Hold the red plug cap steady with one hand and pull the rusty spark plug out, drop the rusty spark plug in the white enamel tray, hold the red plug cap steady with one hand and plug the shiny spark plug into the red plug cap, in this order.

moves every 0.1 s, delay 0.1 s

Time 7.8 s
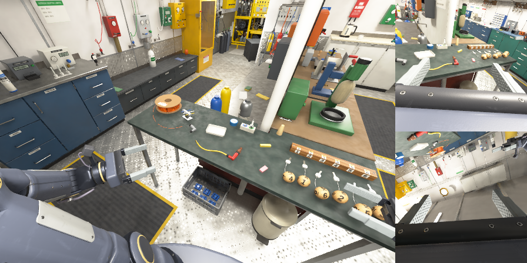C541 R601601299423507563438470428110e598546226 L458602334588507547548490413110e431536266

hold
B505500504
B518499515
R500500501 L500500501 B534498528
B547498537
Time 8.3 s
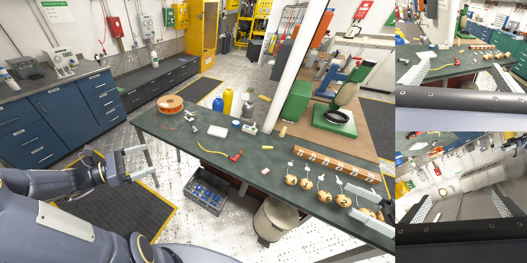C541 R601601300423507563438470428110e598546225 L458601335588507547548491413110e432536267

L501501504 B551498540
B545499536
B530499525
hold
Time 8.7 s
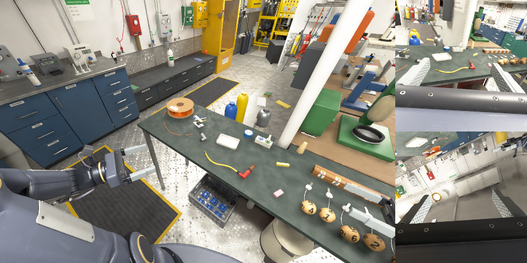C542 R600601299423507563438469428110e597546222 L458602334588508547548490413110e431536263

hold
hold
hold
hold
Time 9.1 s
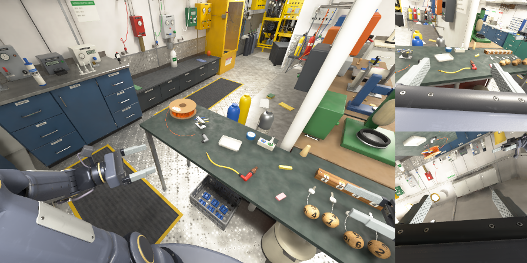C541 R601601299423507563438470428110e598546227 L458601334588507547548490413110e432535266

hold
hold
R499500499500500500460 L500500499500500500460
R496501501502499498460 L505500498499501501460
R492502504504497495460 L511501497498503502460
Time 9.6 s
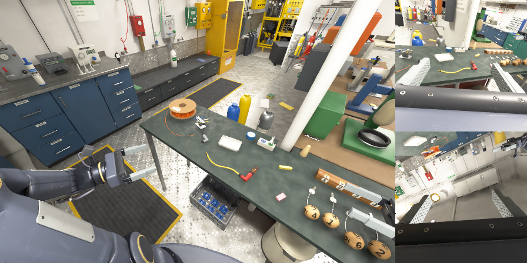C541 R600601299423507563438470428110e598546226 L459602334588508547548490413110e432535265

R487504508506495491500 L520501496497505503460
R483506511508494488500 L529502495496507504460
R480508512509493486460 L537503493495509505470
R479508513510492485465 L541503491494511506500
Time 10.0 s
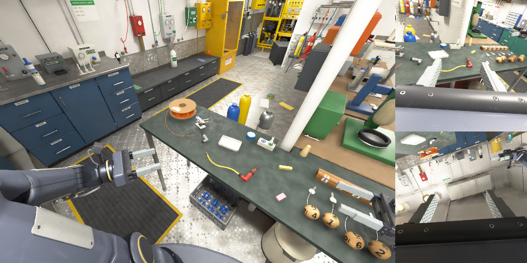C541 R595603303420512559440485421073e598546228 L468602333591514540541488410055e433535261

R479509514511492485500 L543504491493511506500
R480509515511492485500 L543503491493511506500
R483510515511493485500 L544504492493510506500
R485510516512493485500 L543505494494509507500
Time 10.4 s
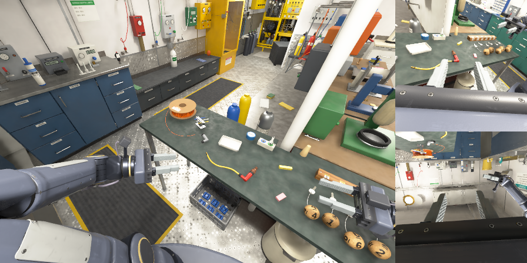C541 R587607309417521551449510414045e599547229 L486604330594525523528482406046e432536260

R488511516512493486500 L541508496495507507500
R489512517512493486500 L541510498495505507500
R490513518512493486500 L541513501496503508500
R491513519512493486500 L540515503496501508500
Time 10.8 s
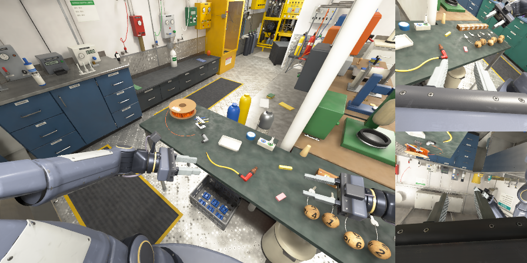C541 R582612316417529547462534414045e604550232 L504608329593536512521477405046e428537267

R493512519512493486500e516512506 L537517505497498508500
R494513519513493486500 L537519507498497509500
R495513519513493487500 L536521510499495509500
R496514519512494487500 L534522512499494509500
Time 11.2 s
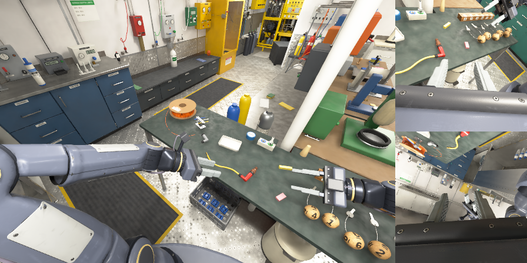C541 R579618324418537545480554418045e611555235 L520615331587547512525476406046e428538281

R496514520513494486500 L533524513500492510500
R496514520513493486500 L532525514501491510500
R497513521513493487500 L530526515501489510500
R497514521513493487500 L529527516501489510500e527514544
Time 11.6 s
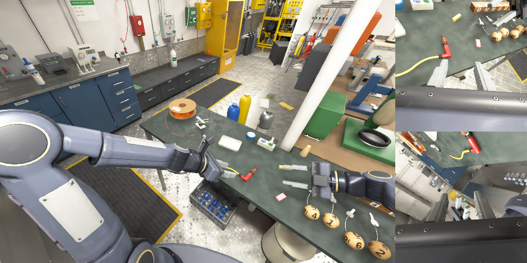C541 R578624333421544544499570429045e616560240 L533625336578558521538481410046e434542299

R497514521513493487500 L529527517502489510500e534515542
R497514521513493486500 L529526518502489510500e539515537
R497514521514493486500 L529527517502488510500e545516533
R498514520513494487500 L527527516502489510500e546517526
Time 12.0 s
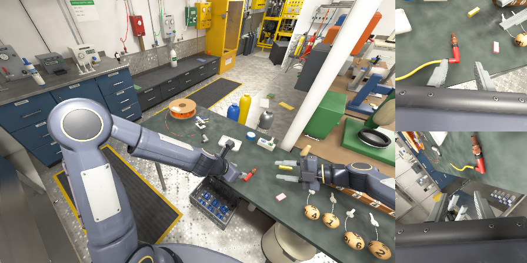C541 R577630342426550545520580444045e620565247 L546636343565568533554489417046e449548314

R498513520512494488500 L524524514502490509500e544516520
R497512519512494488500 L521521512501491508500e540515515
R497508514509495491500 L514515509501493506500
R498505508506497494500 L508509506501496504500
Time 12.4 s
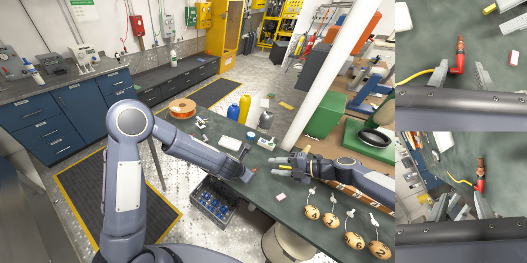C541 R576635349430553547536584459045e621569251 L555645348553574541564497424046e462553319

R498502504503499496500 L503504503501498502500
hold
hold
L499499499
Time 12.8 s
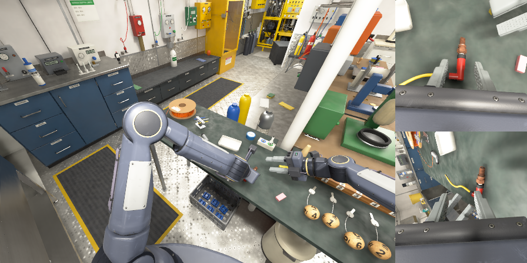C541 R576636352432555548543583465045e622570253 L557647350548576544567500426046e467555321

hold
R499499499
hold
R498498498 L498498499
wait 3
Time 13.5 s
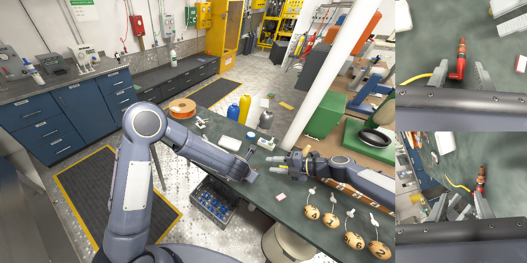C541 R576636351432555548542583465045e622570253 L557647350548576544567500426046e467555321

L501506500
L502514502
L504521503
L504523503
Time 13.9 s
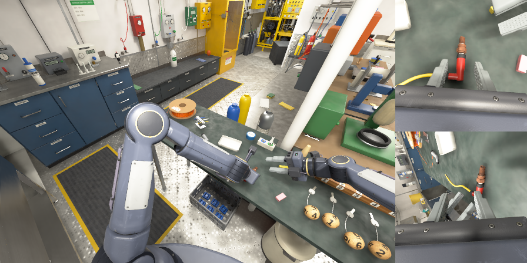C541 R576636351432555548542583465045e622570253 L558651351548576544567500426046e470558323

L504521503
L503517502
L501509501
hold
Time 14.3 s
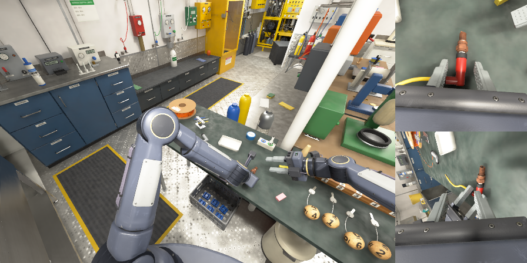C541 R576636351432555548542583465045e622569253 L560659352548576544567500426046e473563327

hold
L499499499500501500460
L499500499500501500460
L499500500500500500460
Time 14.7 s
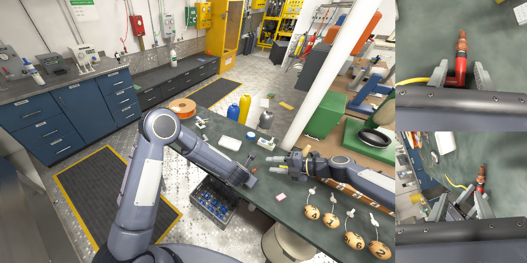C541 R576636351432555548542583465045e622569253 L560660352549576544567500426046e473563327

hold
L499499499500500500460
L499499499500500500473
hold
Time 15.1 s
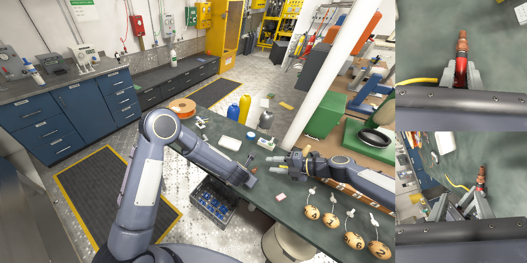C541 R576636351432555548542583465045e622570253 L560660352548576544567500426020e473563327

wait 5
L499491499500500499500
L499484499499500497500
L499481499495501493500
L498483499491502489500
